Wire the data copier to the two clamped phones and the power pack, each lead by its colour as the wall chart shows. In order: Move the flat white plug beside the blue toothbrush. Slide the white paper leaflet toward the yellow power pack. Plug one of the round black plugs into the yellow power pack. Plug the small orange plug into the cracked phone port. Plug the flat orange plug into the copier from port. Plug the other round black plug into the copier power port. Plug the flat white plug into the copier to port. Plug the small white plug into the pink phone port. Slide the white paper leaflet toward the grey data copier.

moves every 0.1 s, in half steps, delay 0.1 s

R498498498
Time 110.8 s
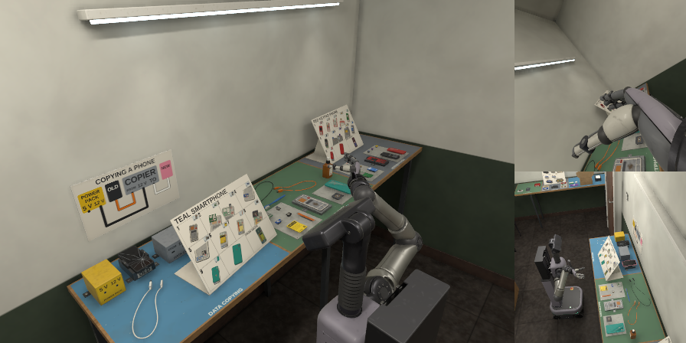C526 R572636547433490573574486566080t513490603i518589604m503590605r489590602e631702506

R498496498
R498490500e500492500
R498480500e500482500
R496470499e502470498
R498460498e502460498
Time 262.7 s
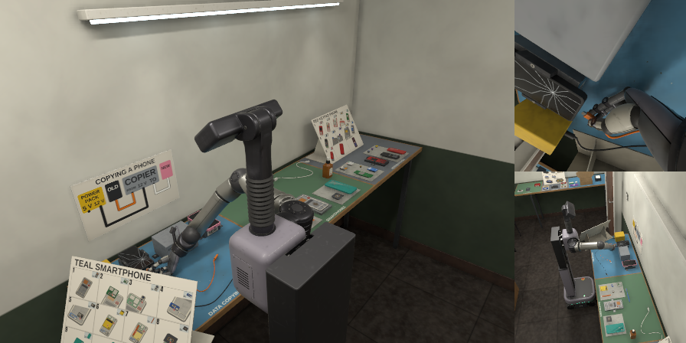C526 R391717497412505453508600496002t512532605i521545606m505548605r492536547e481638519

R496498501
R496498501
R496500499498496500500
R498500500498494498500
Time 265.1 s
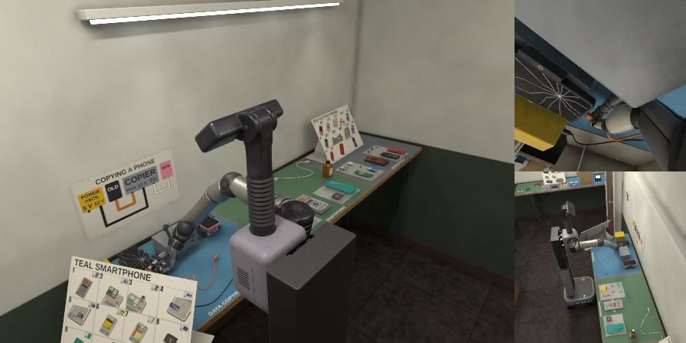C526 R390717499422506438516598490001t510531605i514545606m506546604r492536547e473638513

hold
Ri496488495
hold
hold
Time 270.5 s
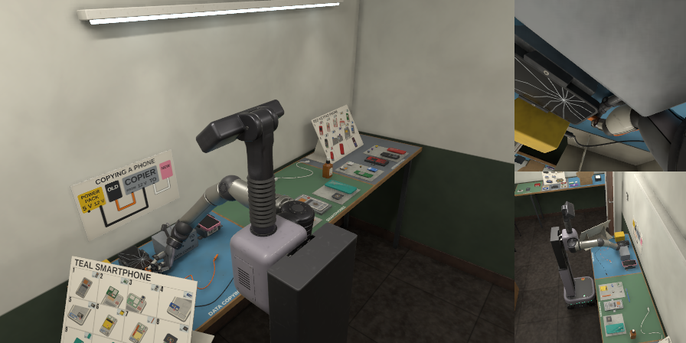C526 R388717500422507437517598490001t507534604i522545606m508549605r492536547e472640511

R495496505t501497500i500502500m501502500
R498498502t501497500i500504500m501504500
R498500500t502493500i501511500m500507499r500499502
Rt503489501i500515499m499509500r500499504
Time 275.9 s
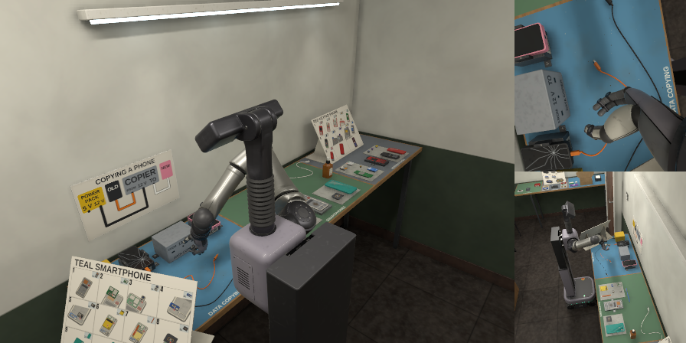C526 R429695505423551539556582502026t512520604i520559605m505558605r492534556e497609518

R527522523490534439500
R527524523486530439500
R527526523480526438500
R526528525476520439500
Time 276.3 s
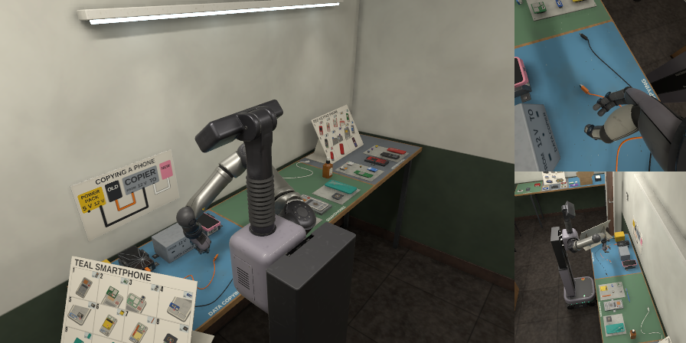C526 R436700510457576549581556484026t512520604i520559605m505558605r492534556e489613516

R526530525474516439500
R523528522473514445500
R519524519475510453500
R516518515481508466500
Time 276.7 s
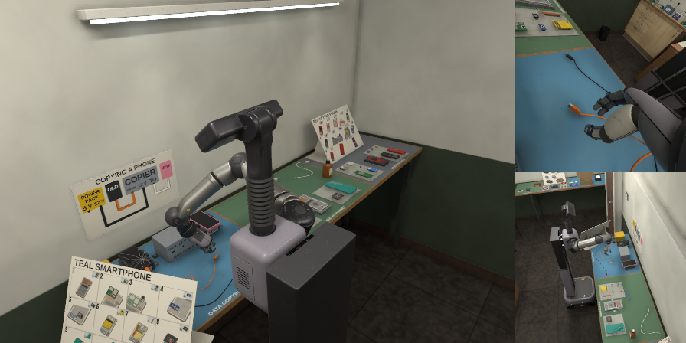C526 R441706514494592538593519468026t512520604i520559605m505558605r492534556e482623516

R511512508488504478500
hold
R502500498499500496500
hold
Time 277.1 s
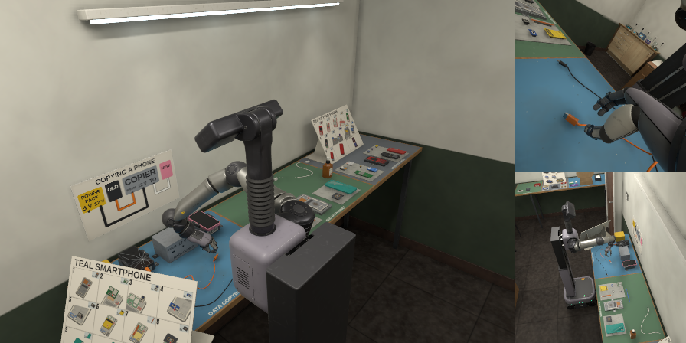C526 R444709516511595528593500464026t512520604i520559605m505558605r492534556e478630515

hold
hold
R504506503t501502500
R507516507500498500500t501508498i500497499m500497499r500500499
R514534514t501503500i500499500m500499500
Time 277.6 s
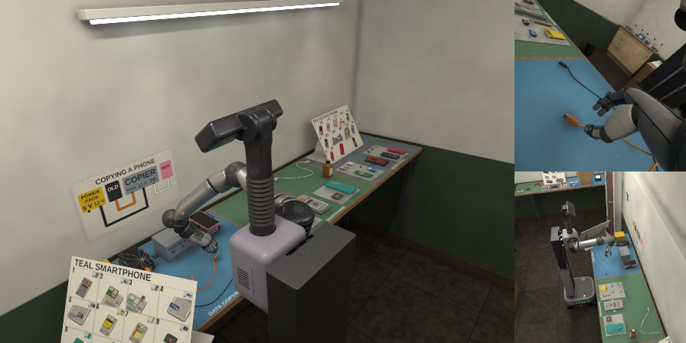C526 R444709516511595529593500464025t512521604i520559605m505558605r492534556e478630515

R517546519500496500500t501508498i499496499m500496499r500500498
R519552519t500496501i500501501m500501501r500500501
R515550517r500500501
R510544512500498500500
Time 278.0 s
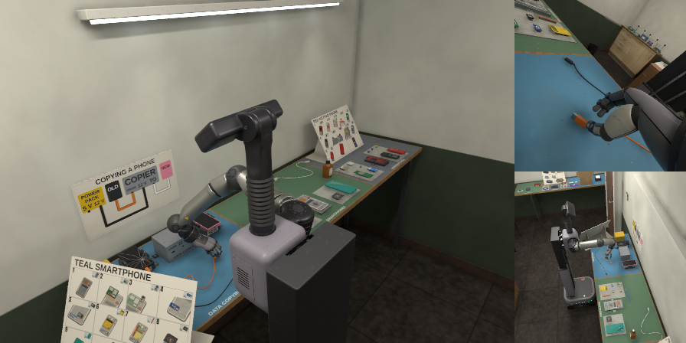C526 R448719520511595529594500466021t513523604i520557605m505557605r492534555e479635517

R505536507
R504526503
R502516500
R500508498
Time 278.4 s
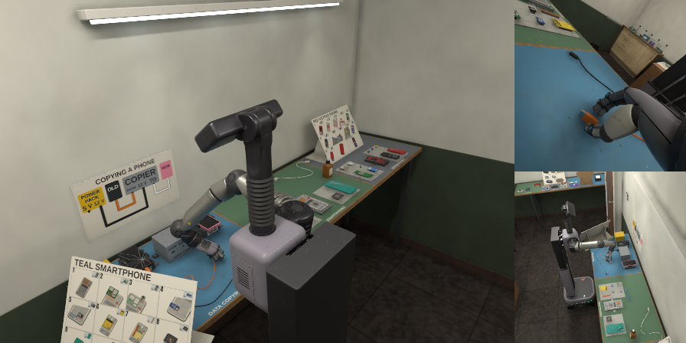C526 R448724521511595529594499466024t513521604i520558606m505557605r492534555e478639517

R500504498
hold
Rm500501500
hold
Rt500505500i500495500m500497501
R498500498i500494500
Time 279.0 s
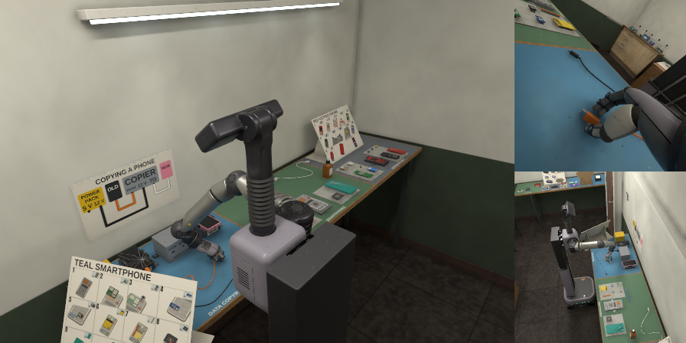C526 R448725521511595529594499466024t513521604i520558606m505557604r492534555e478639517

R498498500t500505500i500494500m500496501
R498500500t500504500i500494500m500495500
Rt500504500i500494500m500495500
Rt500504500i500494500m500495500
